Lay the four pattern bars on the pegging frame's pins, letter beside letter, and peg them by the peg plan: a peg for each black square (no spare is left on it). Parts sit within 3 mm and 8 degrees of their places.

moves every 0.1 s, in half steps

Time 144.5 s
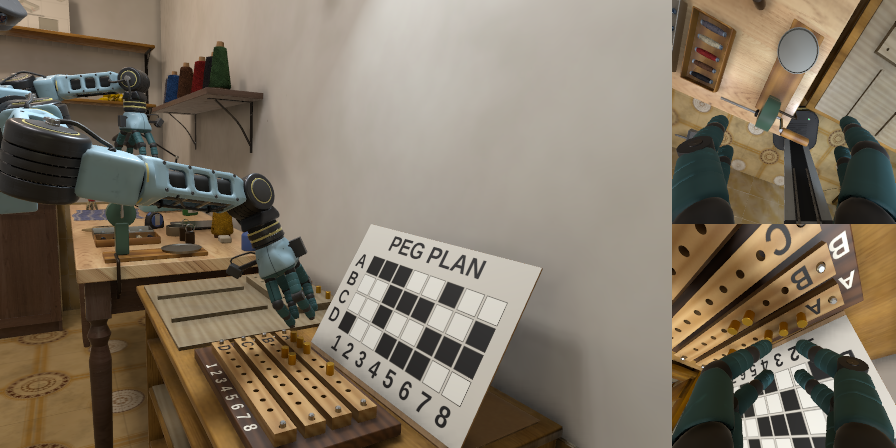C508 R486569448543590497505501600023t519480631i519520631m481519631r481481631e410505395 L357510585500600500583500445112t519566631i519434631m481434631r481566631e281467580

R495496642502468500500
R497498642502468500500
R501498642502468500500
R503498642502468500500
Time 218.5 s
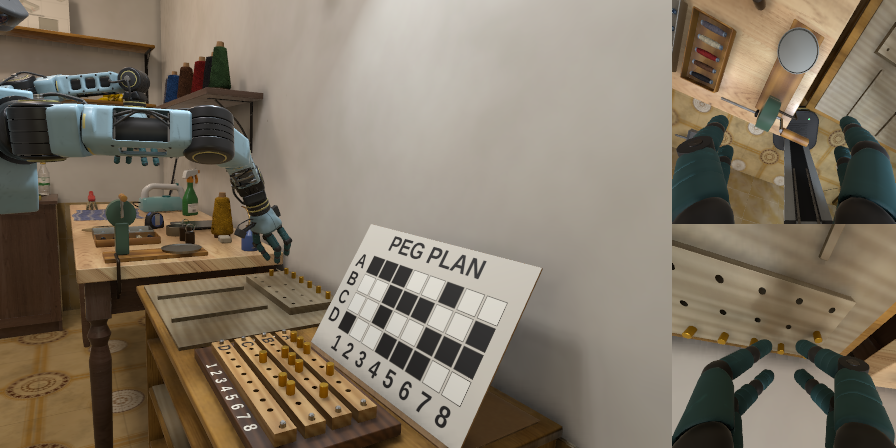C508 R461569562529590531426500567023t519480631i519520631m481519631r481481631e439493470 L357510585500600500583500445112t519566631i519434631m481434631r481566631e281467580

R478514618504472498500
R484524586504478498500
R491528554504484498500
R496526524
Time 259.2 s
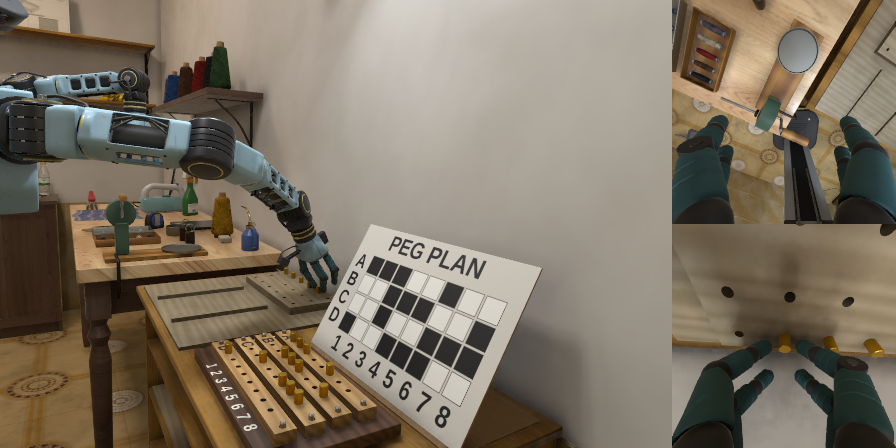C508 R494582538536590525442500582023t518480631i519520631m481520631r481480631e440500464 L357510585500600500583500445112t519566631i519434631m481434631r481566631e281467580

hold
hold
R498498500t500506500i500494500m500495500r500505500
hold
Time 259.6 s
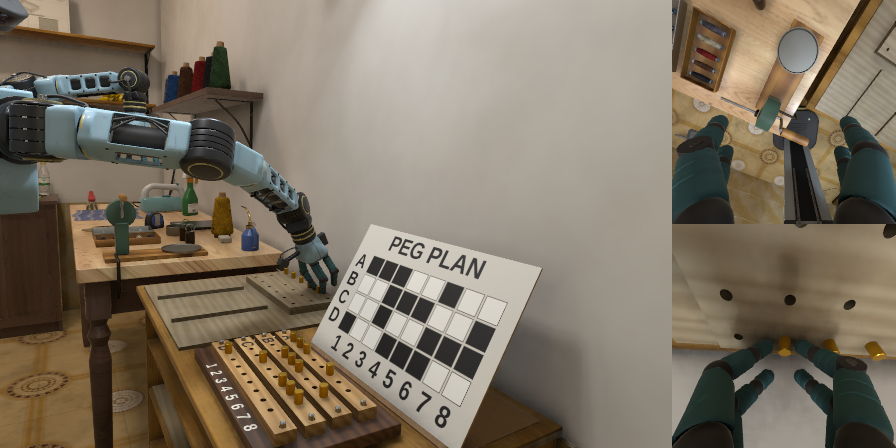C508 R494583538536590525442500582018t518483631i519517631m481518631r481482631e440500464 L357510585500600500583500445112t519566631i519434631m481434631r481566631e281467580

Rt500506500r500505500
Rt500506500i500494500m500495500r500505500
Rm500495500r500505500
Rt500501500i500499500m500495500r500505500
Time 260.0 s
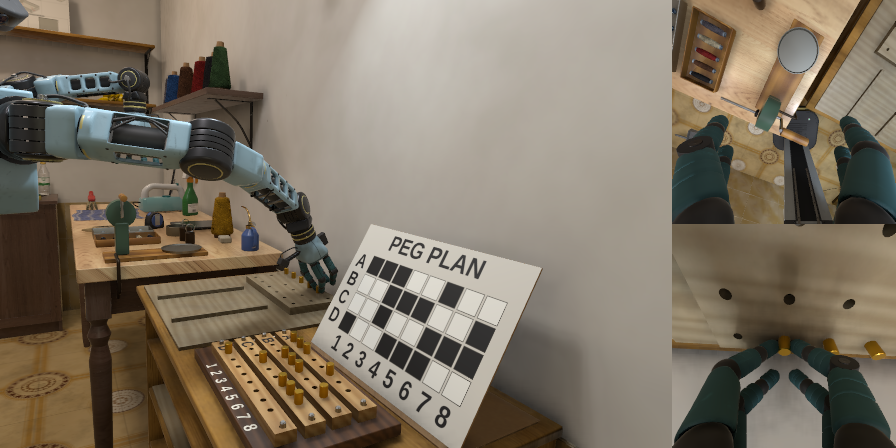C508 R494582538536590525442500582010t518488632i519514632m481512631r481488631e440500464 L356510585500600500583500445112t519566631i519434631m481434631r481566631e281467580

Rt500505498i500492497m500495498r500505498
Rt500509495i500485493m500490495r500511495
Rt500511495i500483492m500489494r500512494
Rt500508497i500487494m500494497r500506497
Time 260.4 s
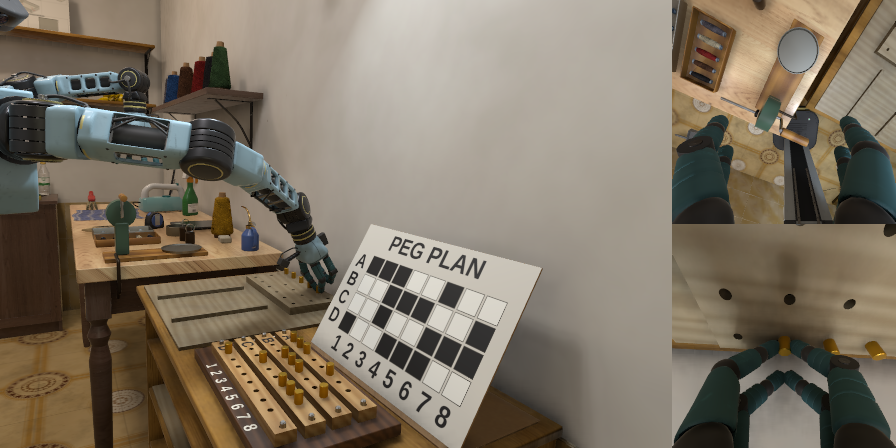C508 R494583538536590525442500582007t518489631i519513631m481506628r481494629e440500464 L357510585500600500583500445112t519566631i519434631m481434631r481566631e281467580

Rt500505498i500490496m500498499r500501499
Ri500491496m500500499
Rr500501499
Rm500499499
Rm500498500
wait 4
Rt500503499i500495498m500499499
Rt500499500i500500501m500501500r500501500
Rt500498500i500502500m500502500r500498500
Rt500496500i500504500m500504500r500495500
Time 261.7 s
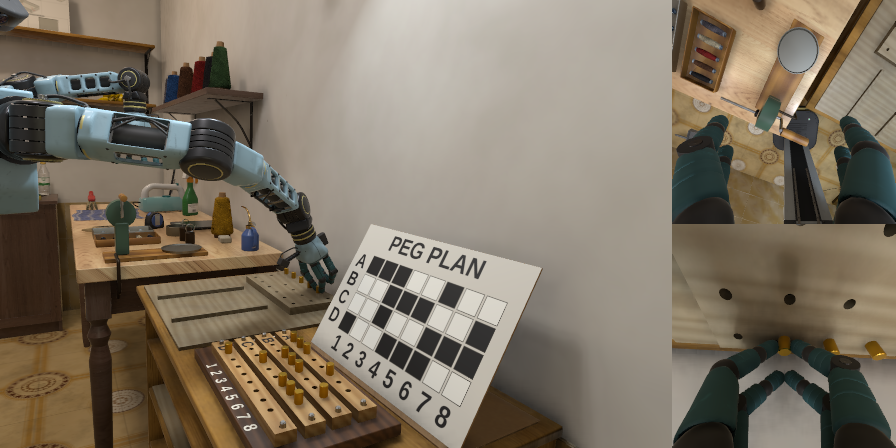C508 R494583538536590525442500582011t518487631i519514632m481508629r481493629e440500464 L357510585500600500583500445112t519566631i519434631m481434631r481566631e281467580

Rt500496500i500504499m500504500
Rm500504501
Rt500498500m500505501r500495501
Rm500505502r500495502
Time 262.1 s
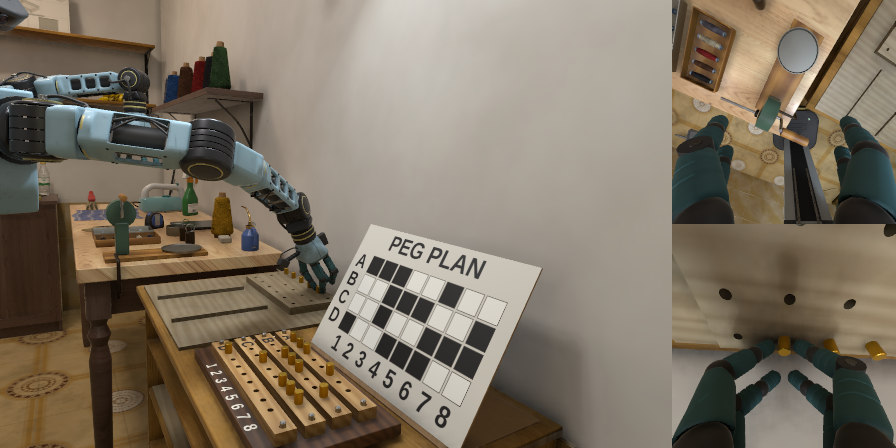C508 R494583538536590525442500582018t518483631i519518631m481512629r481488629e440500464 L357510585500600500583500445112t519566631i519434631m481434631r481566631e281467580

Rt500499500m500505501r500495502
R496498498m500503501r500496502
Rt500505500i500496500m500497501r500502501
Rt500505500m500497501
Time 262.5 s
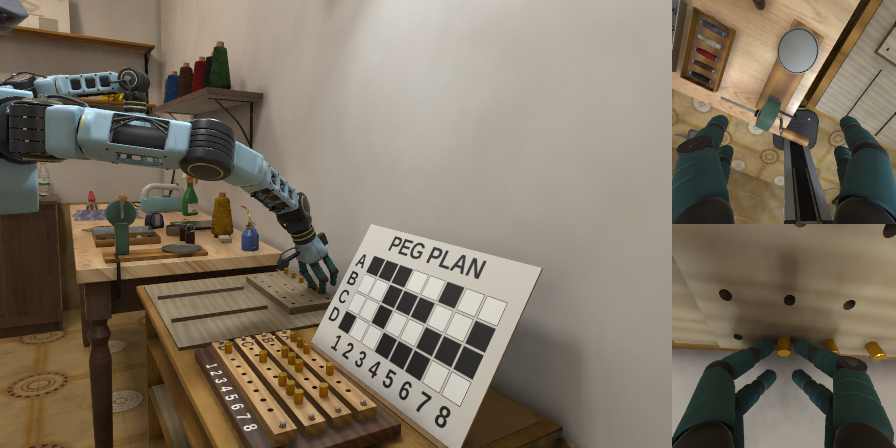C508 R494583538536590525442500582018t518483631i519517631m481516631r481484631e440500464 L357510585500600500583500445112t519566631i519434631m481434631r481566631e281467580

R496496498t500505500m500496500r500504500
Rt500504500i500496500m500495500r500505500
Ri500496500
R498498498t500502499i500497499m500497499r500503499
